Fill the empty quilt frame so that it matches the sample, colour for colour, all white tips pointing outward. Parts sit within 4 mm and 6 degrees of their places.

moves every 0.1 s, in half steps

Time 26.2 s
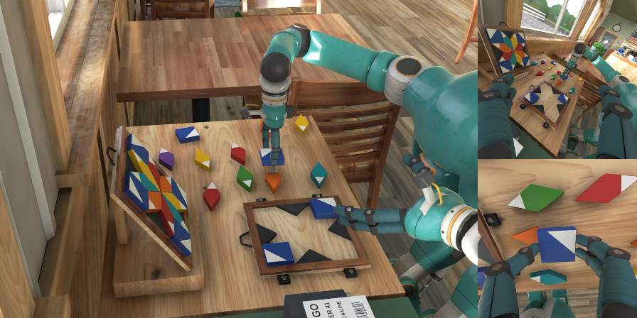C533 R518683538501600500493500600052t500465645i512534646m488535646e539635613 L553625423451521585577465553126t500575645i512426647m488426647e620674386

R485502377500496500500
R485508377500496500500
R485512379498494500500e464508385
R486514383
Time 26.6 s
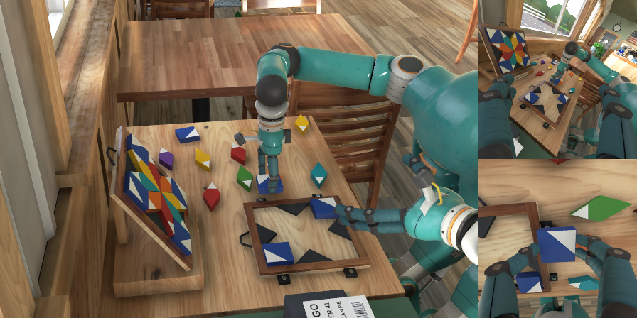C533 R515685511501600500490500599052t500465645i512534646m488535646e527639587 L553624423451521585577465553126t500575645i512426647m488426647e620674386

R489514396498496502500
R492514416
R494508444
R496504470498498500500
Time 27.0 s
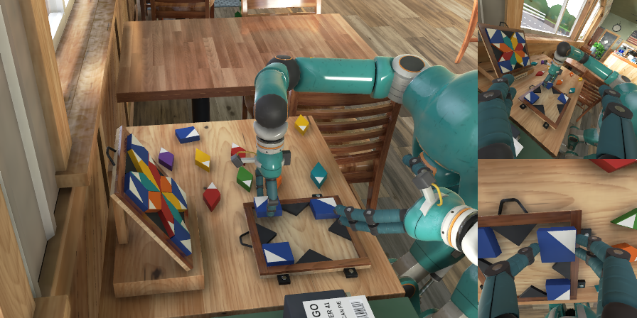C533 R513687495500600500488500599052t500465645i512534646m488535646e525640568 L553625423451521585577465553126t500575645i512426647m488426647e620674386

R498502488
hold
hold
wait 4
R500502500
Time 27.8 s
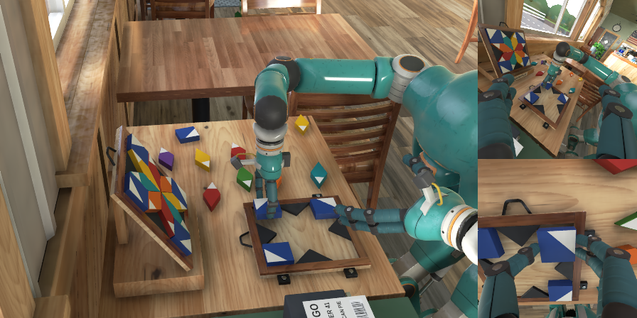C533 R513687494500600500488500599052t500465645i512534646m488535646e525640567 L553624423451521585577465553126t500575645i512426647m488426647e620674386

R498506500
R498510500
R500510500
R500510500
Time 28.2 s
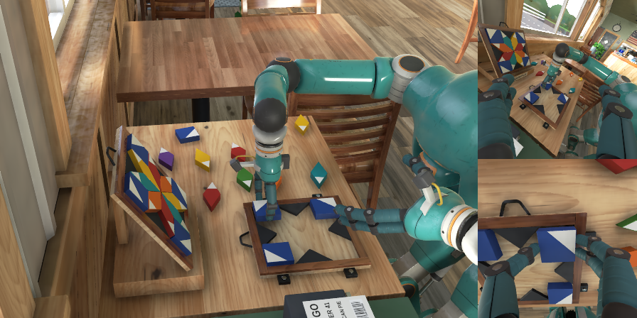C533 R513689494500600500488500599052t500465645i512534646m488535646e525641567 L553624423451521585577465553126t500575645i512426647m488426647e620674386

R496510503
R494508503
hold
hold
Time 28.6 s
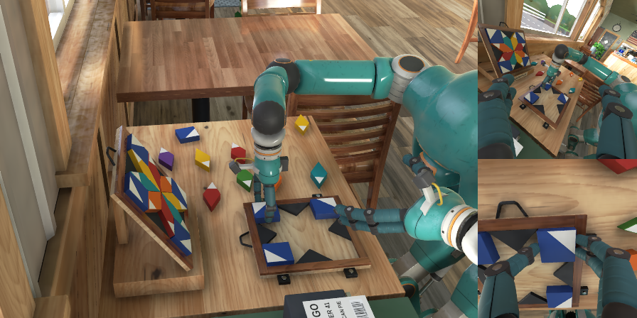C533 R512691495500600500488500599052t500465645i512534646m488534646e525642568 L553624423451521585577465553126t500575645i512426647m488426647e620674386

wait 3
Rt500506499i500495499m500495499
R500498500t500501500i500499500m500499500
R500496500t500499500i500501500m500501500
R500492500t500498500i500503500m500503500
R500480500t500497500i500504500m500504500
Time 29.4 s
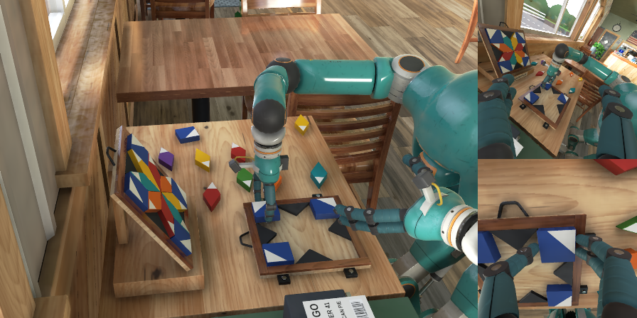C533 R512689495500600500488500599056t500463645i512536646m488536647e525641568 L553624423451521585577465553126t500575645i512426647m488426647e620674386

R499466504500502500500t500495500i500505500m500506500
R488468521500508500500t500495500i500505500
R476476543500518500500
R459484573500530500500
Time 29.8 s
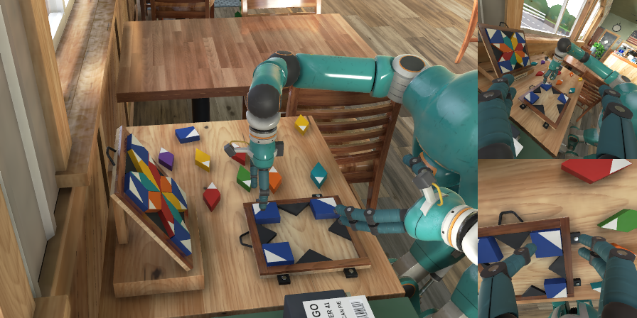C533 R508683502500600499498501600066t500458645i512541646m488541647e526638571 L553624423451521585577465553126t500575645i512426647m488426647e620674386

R445490598502540500500
R437496609502546500500
R434498614500548500500
R434498616500548500500
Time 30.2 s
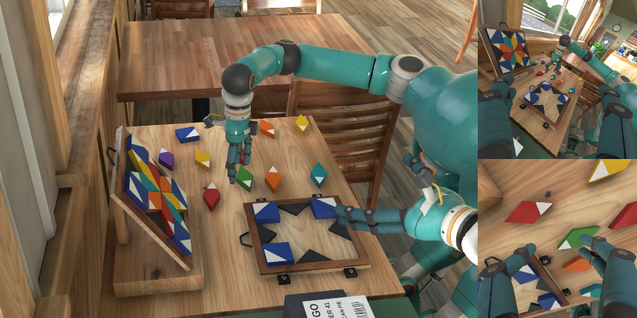C533 R496682523500600500528500596066t500458645i512541646m488541647e528637589 L553624423451521585577465553126t500575645i512426647m488426647e620674386

R435500618500548500500
R436502614500548500500
R434502614502548500500
R434502616502548500500
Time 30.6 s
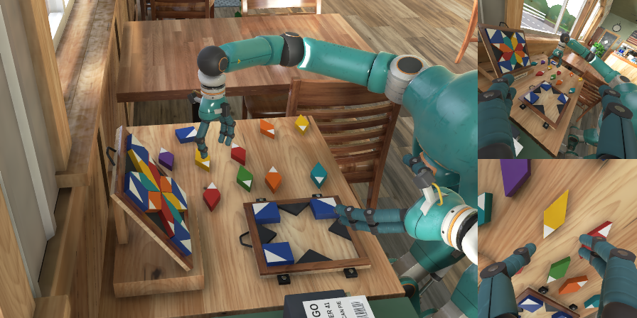C533 R480682552501600500564500577066t500458645i512541646m488541647e532637602 L553624423451521585577465553126t500575645i512426647m488426647e620674386

R434506614500548500500
R436508612500546502500
R437510609502544502500
R444510594500540500500
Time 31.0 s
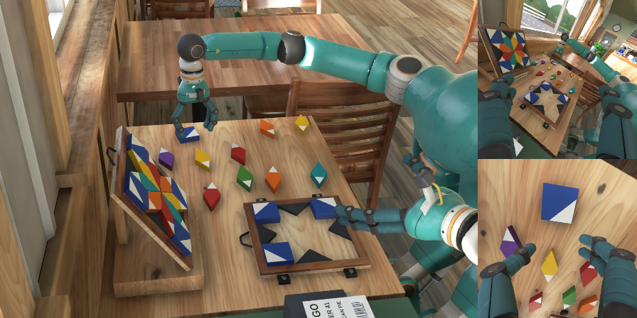C533 R468683574500600500585500553066t500458645i512541646m488541647e534637605 L553624423451521585577465553126t500575645i512426647m488426647e620674386

R455508576500532500500
R471506550502522502500
R485504527502512502500
R492502512
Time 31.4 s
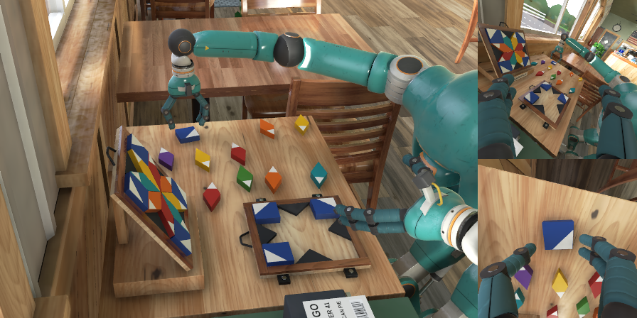C533 R461685586500600500593500537066t500458645i512541646m488541647e533637602 L553624423451521585577465553126t500575645i512426647m488426647e620674386

hold
hold
hold
hold
R501504504500502500500
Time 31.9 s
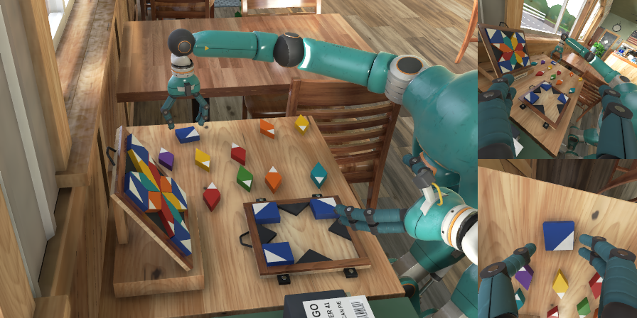C533 R460685587500600500593500537066t500458645i512541646m488541647e532637602 L553624423451521585577465553126t500575645i512426647m488426647e620674386

R501510506
R503514504500502500500
R503518504
R500524502
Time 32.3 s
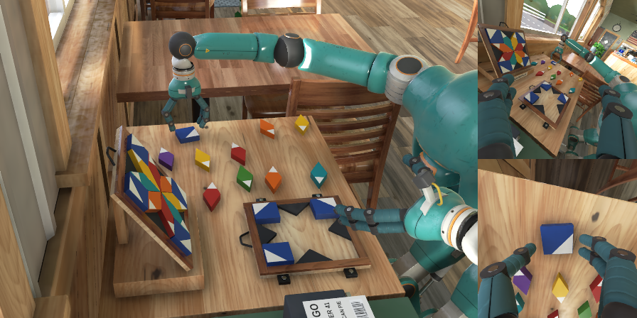C533 R461687587500600500594500535066t500458645i512541646m488541647e533638603 L553624423451521585577465553126t500575645i512426647m488426647e620674386

R500526500
R500524498
R500516500t500504500i500496500m500496500
R500510500t500505500i500495500m500495500
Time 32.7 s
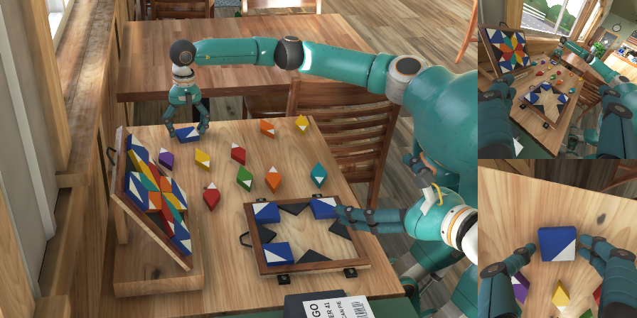C533 R461692588500600500594500535066t500458645i512541646m488541647e533641604 L553624423451521585577465553126t500575645i512426647m488426647e620674386

Rt500505500i500495500m500495500
R500500500t500505500i500495500m500495500
Rt500505500i500495500m500495500
Rt500505500i500495500m500495500
Rt500501500i500499500m500499500
Rt500504499i500497499m500497499
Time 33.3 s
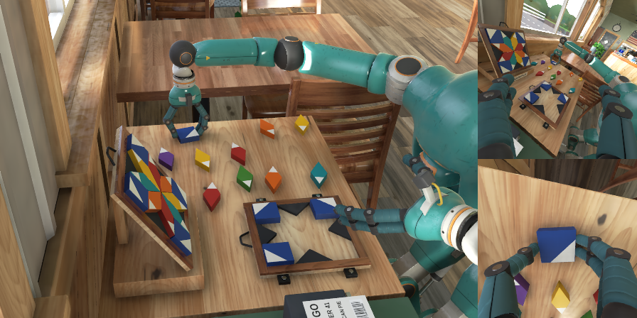C533 R461693588500600500594500535054t500464646i512535647m488535647e533641604 L553624423451521585577465553126t500575645i512426647m488426647e620674386

Rt500508498i500495499m500495499
Rt500510498i500493499m500493499
R500496500
R500482500i500493499m500493499
R502466498
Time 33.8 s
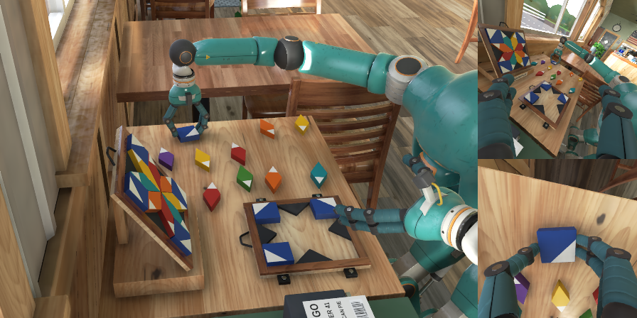C533 R461691588500600500594500535053t500465645i512535646m488535646e533640604 L553624423451521585577465553126t500575645i512426647m488426647e620674386

R515462481500502500500
R531466460e512480520
R550474432500504500500e515484526
R568480408500506500500e513488524
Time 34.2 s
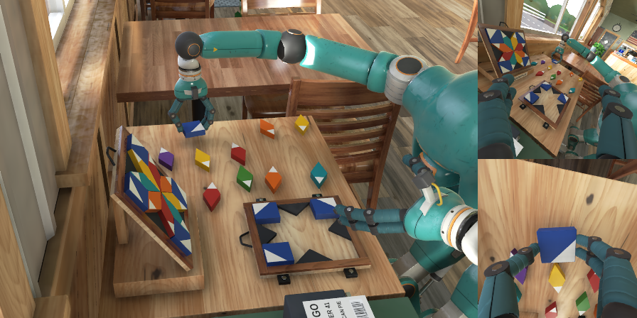C533 R467684579500600500594500533053t500465645i512535646m488535646e535636607 L553625423451521585577465553126t500575645i512426647m488426647e620674386

R578490396500506498500e507494513
R580496393500506498500e500498500
R581500389500506498500e494500489
R581500389500506498500e488500478
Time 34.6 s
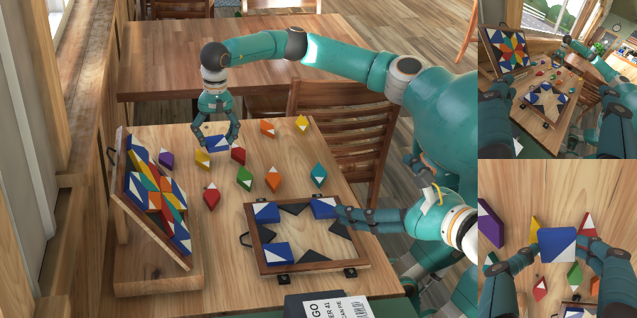C533 R484683555500600501596500529052t500465645i512535646m488535646e536635608 L553624423451521585577465553126t500575645i512426647m488426647e620674386

R581500389498506498500
R581500389498506498500
R579500392500506500500
R577500392500506500500
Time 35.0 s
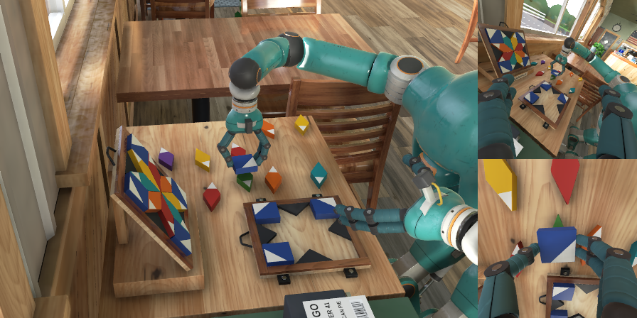C533 R503683531499600500597500525052t500465645i512535646m488535646e531636598 L553624423451521585577465553126t500575645i512426647m488426647e620674386

R579498392500506498500
R579500392500506498500
R579500392500506498500
R581500391500506500500e488496403
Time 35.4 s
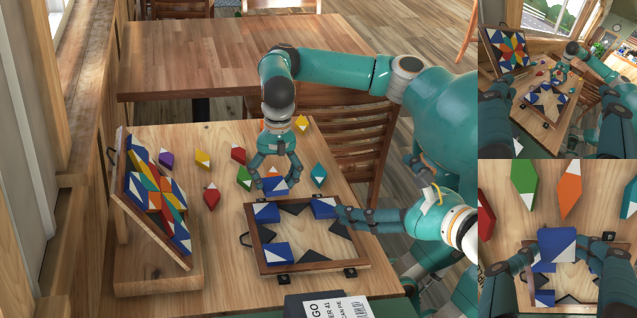C533 R520683507500600500598500521052t500465645i512535646m488535646e526637579 L553624423451521585577465553126t500575645i512426647m488426647e620674386

R579504392500506500500e495494397
R579508392498506498500
R578512394498506498500
R576514396500506500500
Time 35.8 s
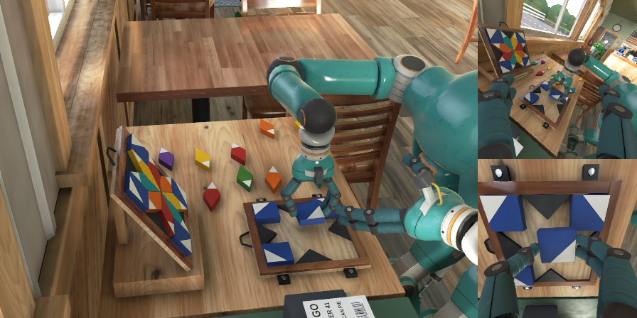C533 R538685483500600500599500516052t500465645i512535646m488535646e527637555 L553624423451521585577465553126t500575645i512426647m488426647e620674386

R567514410500506500500
R555512425
R536508451498502500500
R520504474498502500500
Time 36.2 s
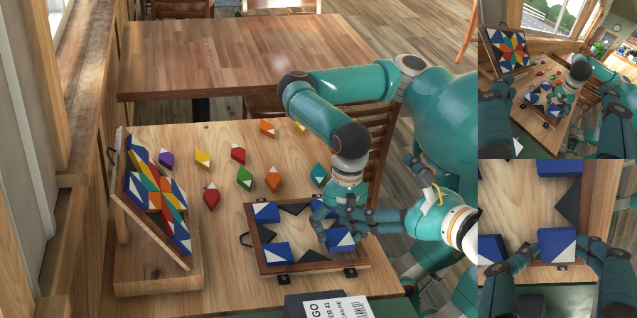C533 R550687466500600500599500513052t500465645i512535646m488535646e532638538 L553624423451521585577465553126t500575645i512426647m488426647e620674386

R508502490
R502502498
hold
hold
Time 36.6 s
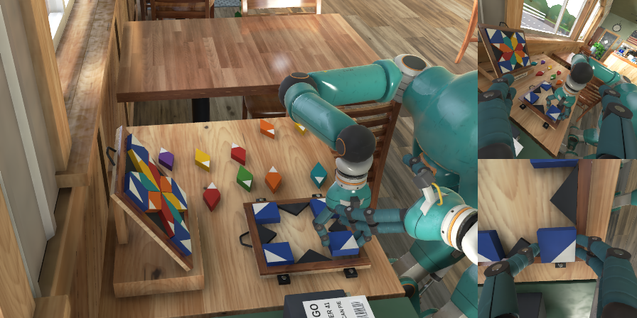C533 R551688465500600500599500512052t500465645i512535646m488535646e533638536 L553624423451521585577465553126t500575645i512426647m488426647e620674386

hold
R500502500
R502506500
R502510500
R502510500
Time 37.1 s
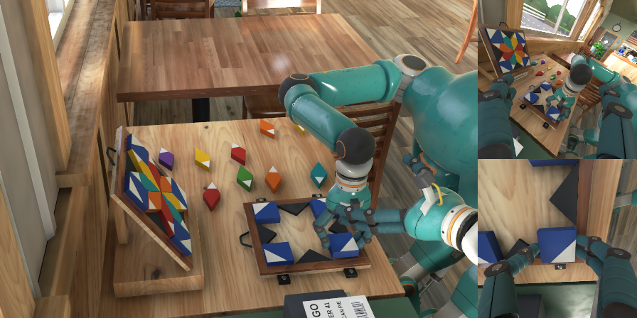C533 R551689465500600500599500512052t500465645i512535646m488535646e532638536 L553624423451521585577465553126t500575645i512426647m488426647e620674386

R502510498
R504508497
R504504497
hold
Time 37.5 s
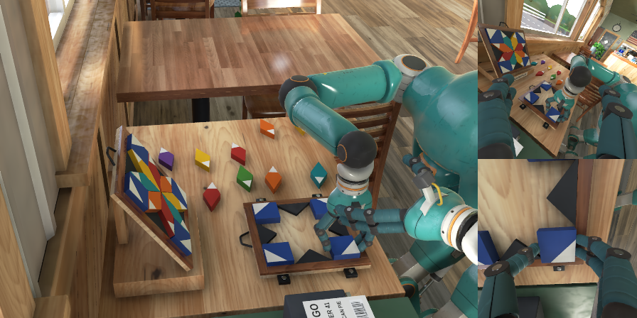C533 R552691464500600500599500513052t500465645i512535646m488535646e533639536 L553624423451521585577465553126t500575645i512426647m488426647e620674386

R500500498
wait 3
Rt500506499i500495499m500495499
R500498500t500501500i500499500m500499500
R500496500t500499500i500501500m500501500
